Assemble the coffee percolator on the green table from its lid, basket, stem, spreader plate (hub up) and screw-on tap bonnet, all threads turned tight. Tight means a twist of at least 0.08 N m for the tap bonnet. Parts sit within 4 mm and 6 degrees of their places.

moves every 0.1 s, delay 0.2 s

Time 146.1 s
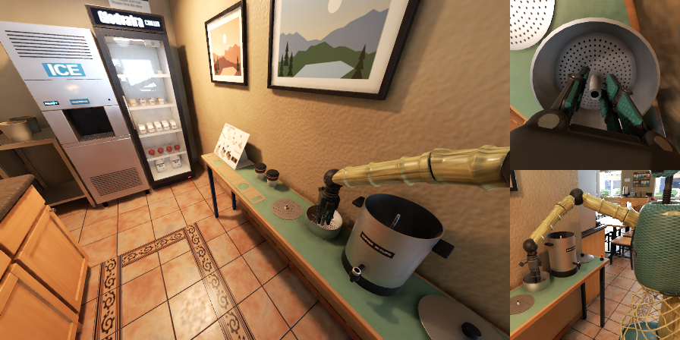C530 R585661405499600500599501485014e628539312

hold
hold
R500489500
R500476500
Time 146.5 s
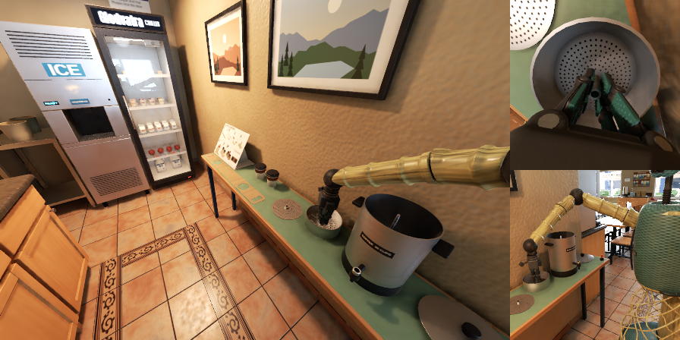C530 R585661405499600500599501485013e628539312

R498462500500501500500e500481490
R496453500500503500500e499477488
R494449500500503500500e497475487
R492447500500503500500e496475487
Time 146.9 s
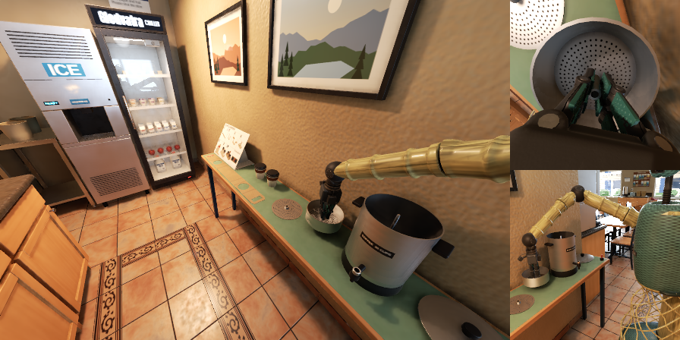C530 R584646405499600500598501482013e627531308

R490447499499504500500e494475488
R490447499499504500500e492475488
R490447498500503500500e492475487
R490447497500503500500e493476486
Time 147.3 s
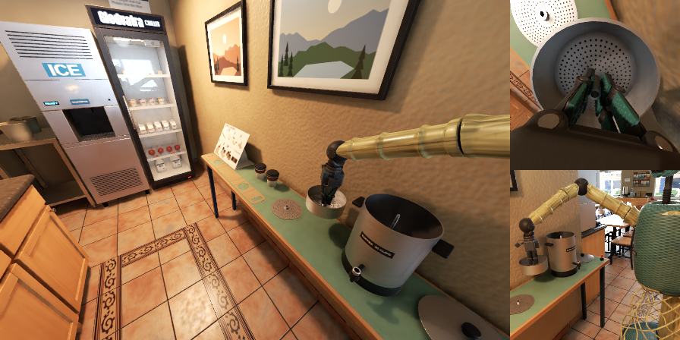C530 R580624405499600500597501477013e625519302

R492446494500503500500e494477485
R494448491500503500500e496477482
R499450484500503500500e500477477
R505453477499504500500e505478472
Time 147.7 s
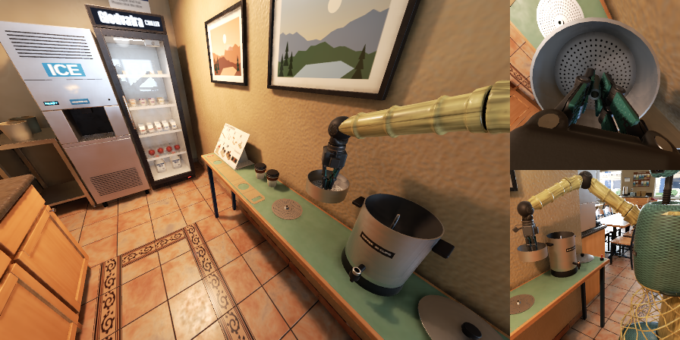C530 R577600402499600501596501473013e623509295

R513462468499504500500e513480466
R519473461499503500500e519483460
R525484457500503500500e524488457
R528492455499503500500e526493456
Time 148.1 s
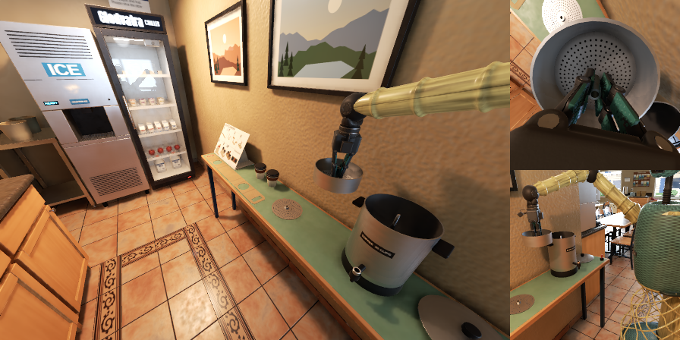C530 R582584389500600500595501468013e628500280

R529498455499503500500e527496457
R529502456499503500500e526499457
R527504459499503500500e524502460
R524504463499503500500e521504464
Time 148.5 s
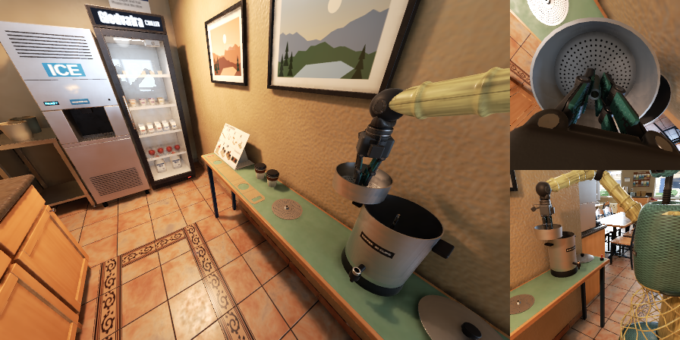C530 R595582370499600501593501463013e640498260

R519504472e515504472
R512504482499502500500e510503482
R506503491
hold
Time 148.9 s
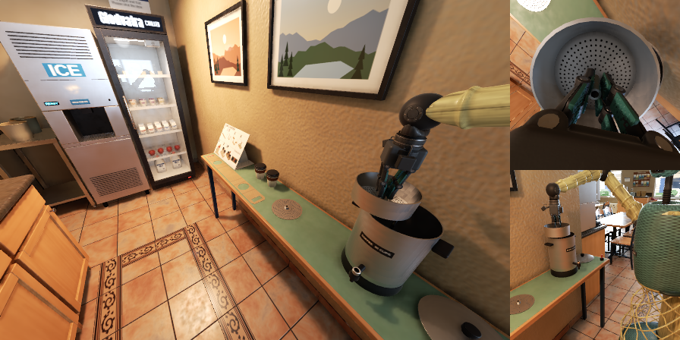C530 R603584357499600500592501460013e647499248

hold
hold
R509500496
R519502492
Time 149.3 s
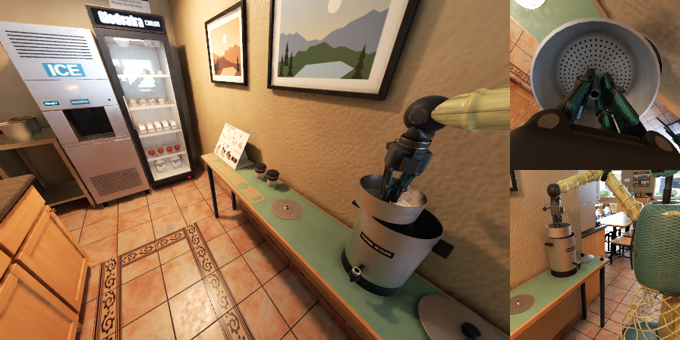C530 R604584357499600500591500460013e647500247

R524503490
R524504490e513510485
R516506493e510509490
R508509496500500499500e506506497
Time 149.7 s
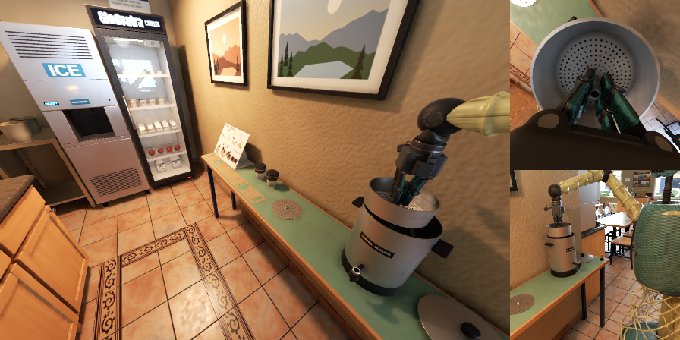C530 R613585353499600500592501460013e652503241

R502510499
R500510500
R499511500
R499512500
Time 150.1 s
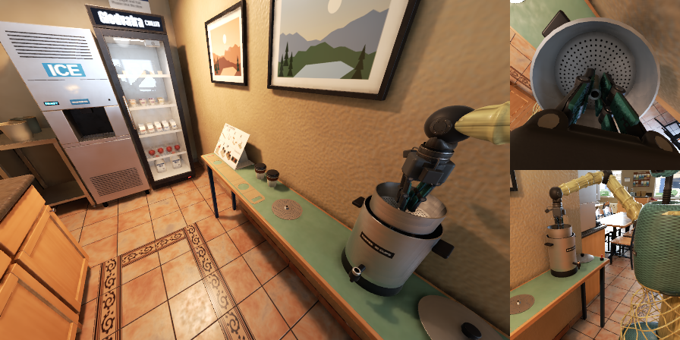C530 R616590352500600500592500460013e654505241

R499518500
R499525500e504508507
R500531500e506511508
R501532500e505510509
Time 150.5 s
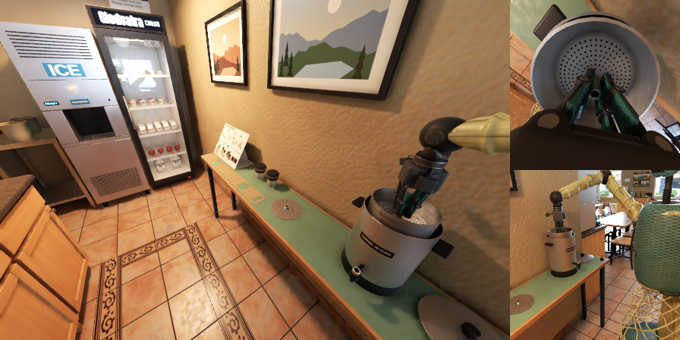C530 R616598352500600500592500460013e655506243

R499527500e504508508
R498520500
R499514500
R500510500
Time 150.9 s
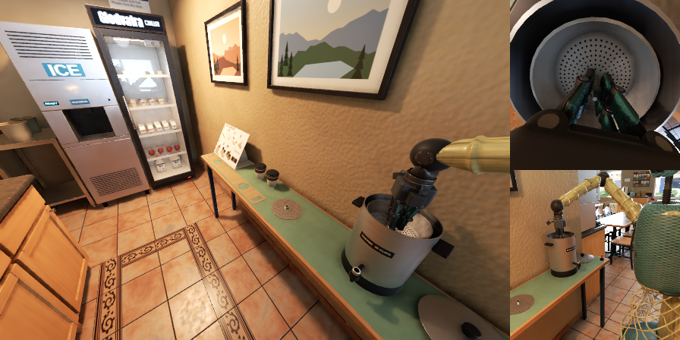C530 R616610352500600500592500460013e656510247

R500505499
hold
hold
hold
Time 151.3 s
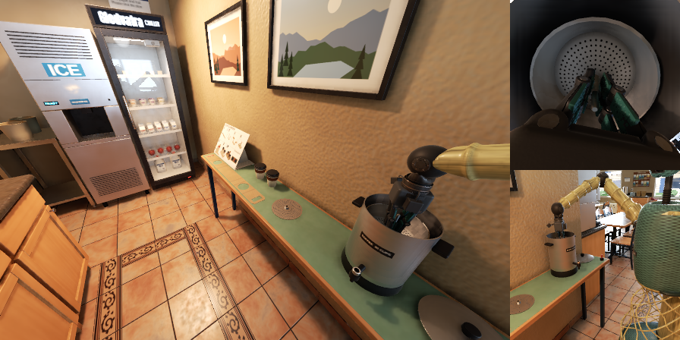C530 R616613352500600500592500460013e657511248

R499501500500500500540
R499501500500500500540
R500500500500500500539
hold
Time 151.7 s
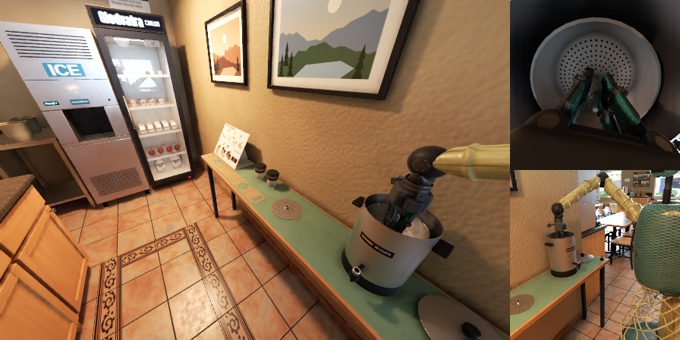C530 R616614352500600500592500460039e657511248

hold
hold
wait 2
R499489500
R499477500
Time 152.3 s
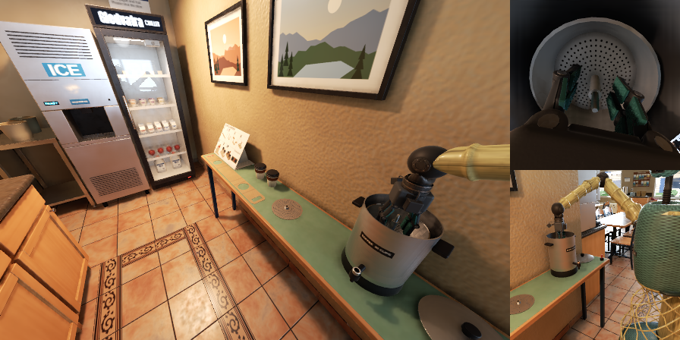C530 R616613352500600500592500460057e657511248

R499466501e497492491
R497460503500499500500e496492492
R492462509499498500500e491489501
R485468517499497500500e486488512
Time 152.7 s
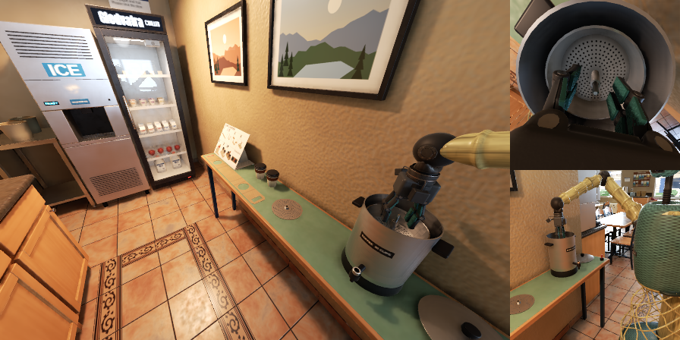C530 R615600353500600501592501460057e655507244

R475475528500495500500e481488525
R469483535500495500500e478490535
R467492538500495500500e476493541
R466499539500495500500e476497543
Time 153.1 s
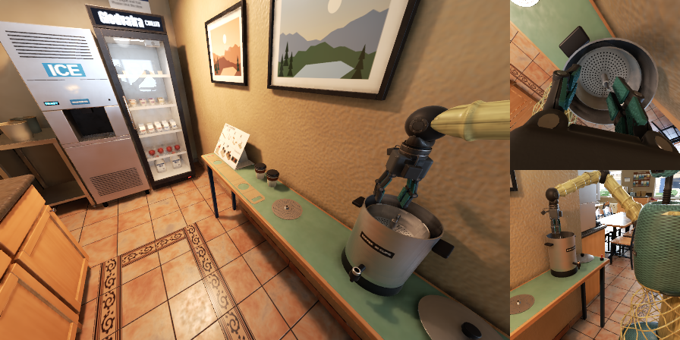C530 R606589363500600500594500466057e647502254

R466507539500495500500e477502544
R467513538501495500500e477505544
R468519537501495500500e478509542
R470523536501495500500e479512542
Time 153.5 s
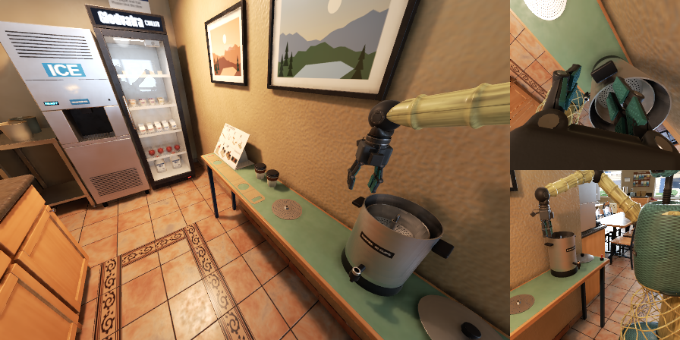C530 R591591380500600499596500473057e637502273

R472528534501495500500e480515540
R473532533501495500500e480517539
R474535531501495500500e481520538
R475535530501495500500e481521536
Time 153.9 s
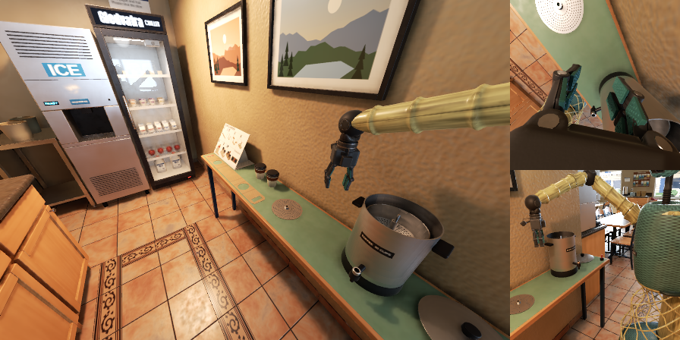C530 R578602395500600499598500481057e627508291

R477537529501495500500e481523535
R478538529501495500500e481525533
R478539528501495500500e480527533
R478539528501495500500e480528531
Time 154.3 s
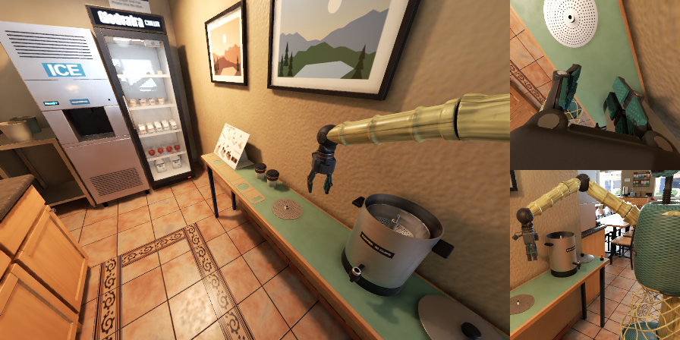C530 R567618408500600499599500489057e618519307

R477538528501495500500e478530531
R477538528501495500500e477531530
R477538529501495500500e476533529
R478537529501495500500e475534527
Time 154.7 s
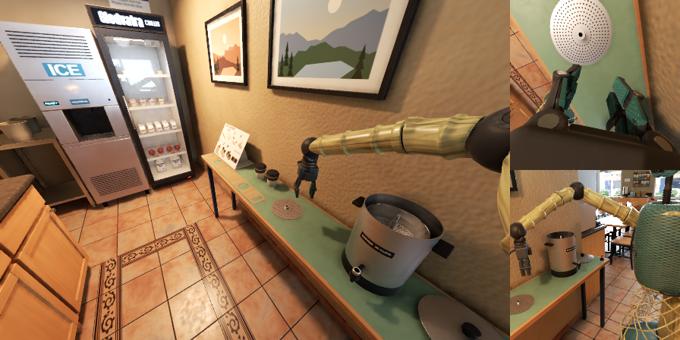C530 R557635420500600499600500496057e608532321

R479535526501496500500e475533524
R481531523501496500500e477530520
R486523518501497500500e482523514
R492515512501498499500e488516509
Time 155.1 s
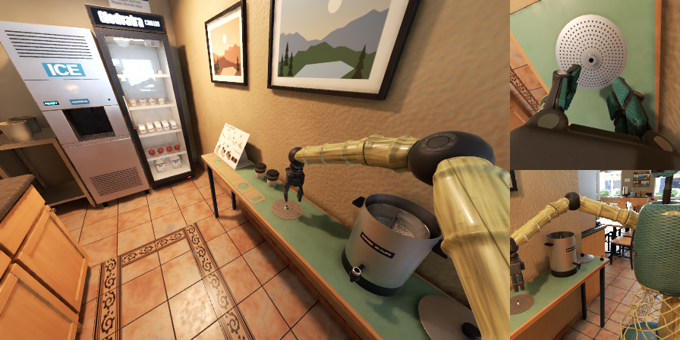C530 R547650431500600498600500503057e597547332

R497508506
hold
R500500500501500500500
hold
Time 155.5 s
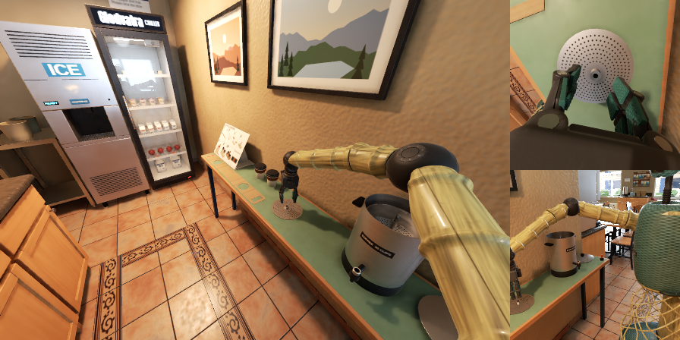C530 R545654435500600499600500505057e593551334

R500501500
R501510500
R501519499501500501500
R500524499
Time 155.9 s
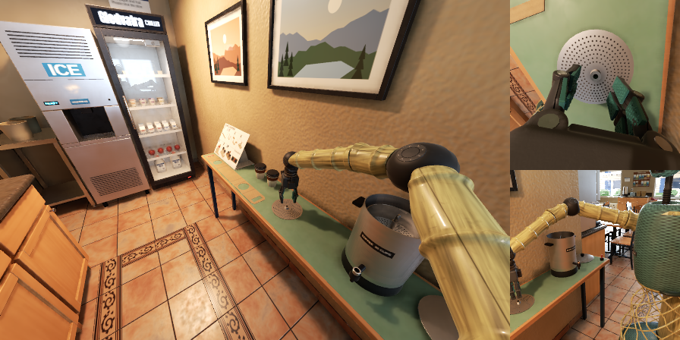C530 R545655435500600499600500505057e593552335

R501523500
R500519500
R500514500
R500507500
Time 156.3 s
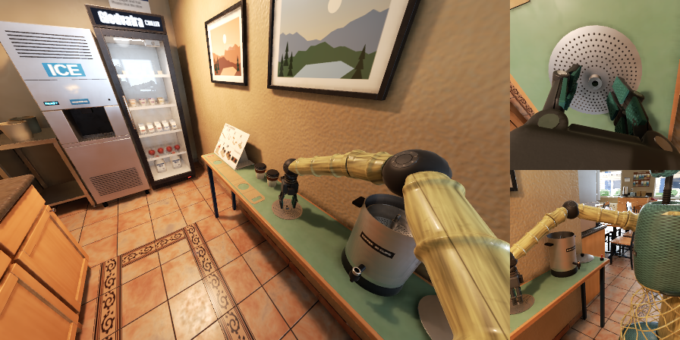C530 R545665435499600500600501505057e593557336

hold
hold
R499499500500500500460
R499500500500500500460
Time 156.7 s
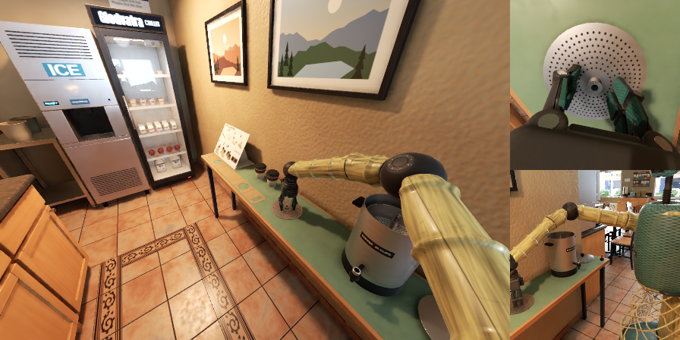C530 R545667435499600500600501505057e593558336

R500500500500500500460
R500500500500500500469
hold
hold
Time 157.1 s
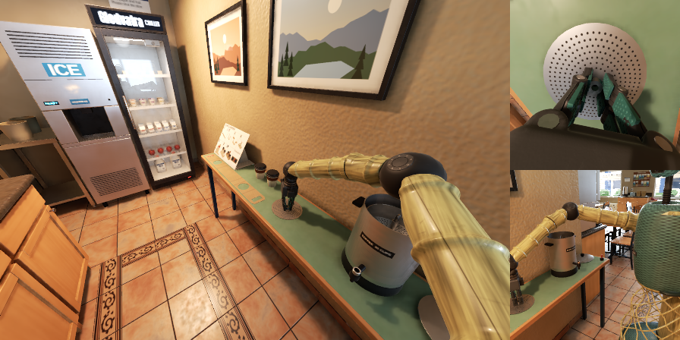C530 R545667435499600500600501505019e593558336

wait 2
R500488499e504495498
R501475498e505486495
R504462495500502500500e508475490
R507455490500504500500e512469487
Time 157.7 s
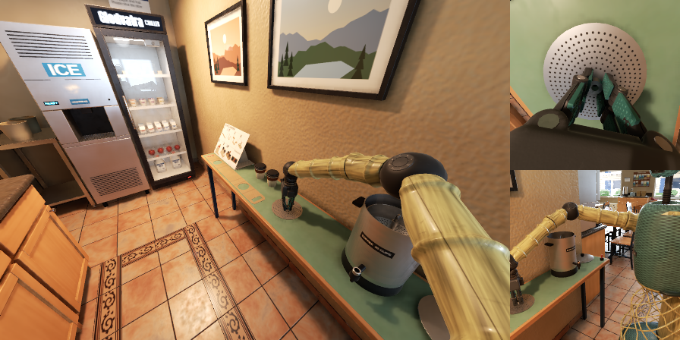C530 R545664434499600500600501505019e594555335

R513451485500505500500e517464482
R517452479499505500500e520463478
R520454476499505500500e523463475
R520455475499505500500e523464473
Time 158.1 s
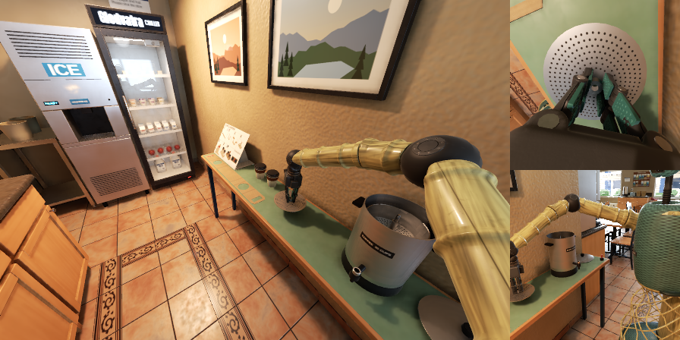C530 R550645430500600501600500499019e601539327

R521456474499505500500e522466472
R521456473499505500500e522468470
R522456473499505500500e521470469
R522456473499505500500e520471468
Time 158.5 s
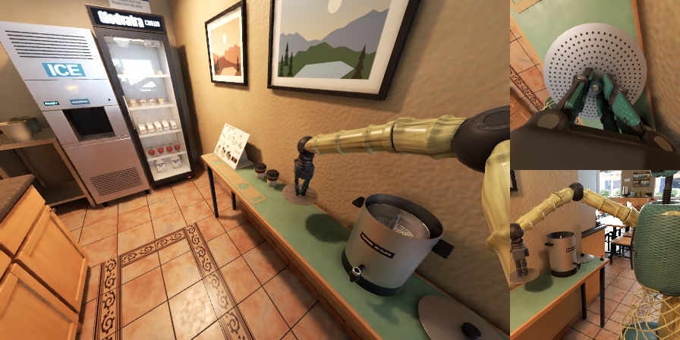C530 R559626419500600501600500492019e611524315

R522457473499505500500e519473468
R522458472499505500500e519475466
R524460470499505500500
R526463468499505500500
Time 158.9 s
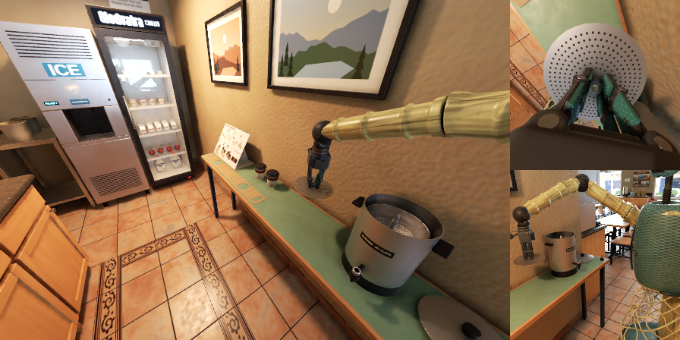C530 R568607407500600501599500484019e620512300

R529468466499505500500
R531474463499505500500e526486459
R533480461499505500500e529491458
R535487459499505500500e528493457
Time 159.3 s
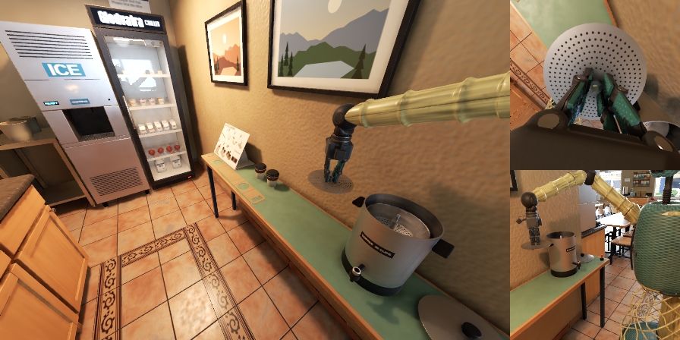C530 R580592393500600501597500477019e629503283

R535493458499505500500e527495456
R535498458499505500500e526498456
R535502458499505500500e526502456
R535506458499505500500e526505456
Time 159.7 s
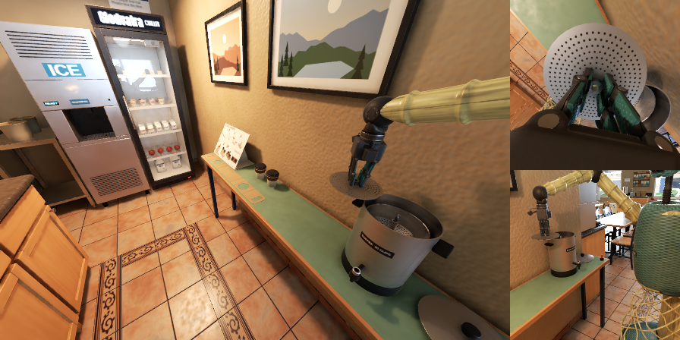C530 R595587376500600501595501469019e641501264

R533509460499505500500e524507459
R529509465499504500500e520508464
R522508474499503500500e515507473
R514506482499502499500e510505483
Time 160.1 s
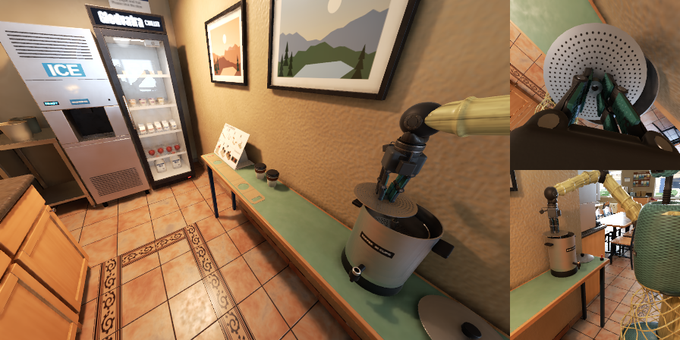C530 R610590358499600501593501463019e652504246

R507503491499501499500e504502492
hold
hold
R499500500
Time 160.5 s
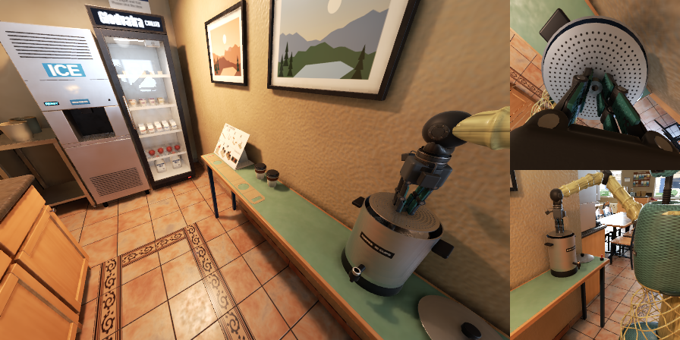C530 R616592352500600501592500460019e655506241

hold
hold
R500504500
R500509500
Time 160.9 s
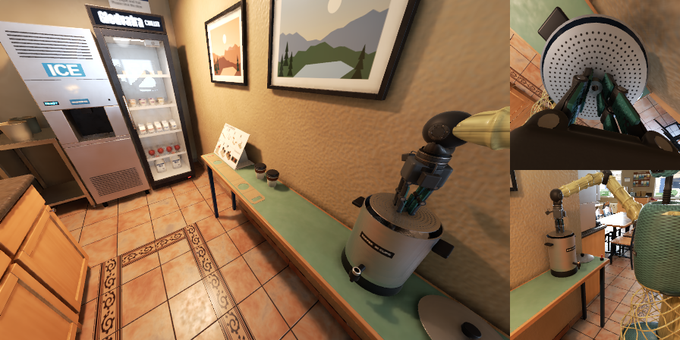C530 R616592352500600500592500460019e655505241

R499512500
R499511500
R500510500
R500509500
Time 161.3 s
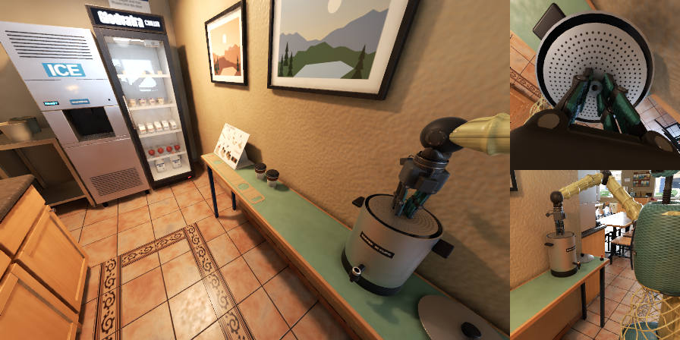C530 R616596352500600500592500460019e655506242

R500511500e503505503
R499512500e504506503
R499512500
R499510500
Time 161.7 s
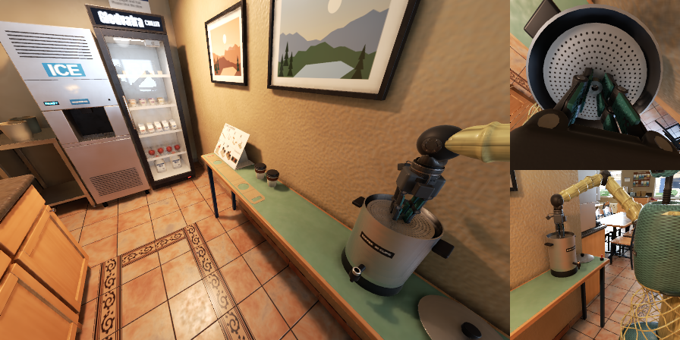C530 R616601352500600500592500460019e656508243

R499506500
hold
hold
R500501500500500500537
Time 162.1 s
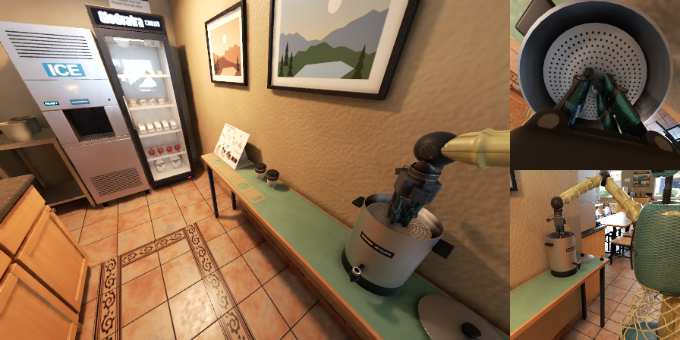C530 R616604352500600500592500460019e656509244

hold
hold
hold
hold
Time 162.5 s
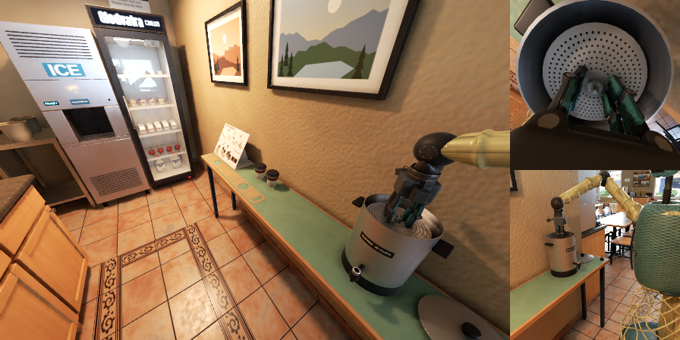C530 R616604352500600500592500460056e656509244

hold
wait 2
R500489499
R502478497500501500500
R508471490500503500500e502496480
